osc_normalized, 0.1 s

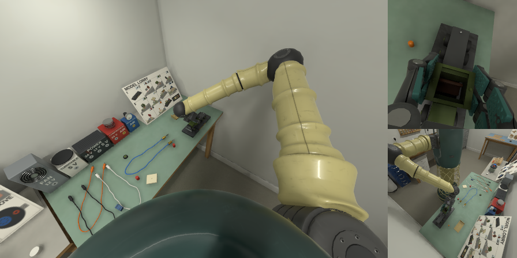R 775 -185 845, 42 -47 -77, -74 -67 1, 53. Base. Camera 126 -19 1487, 64 -15 -75, -23 -97 0

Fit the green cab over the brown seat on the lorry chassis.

[0.001, 0.001, -0.013, 0.000, 0.000, 0.000, 0.22, 0.000, 0.000, 0.000]
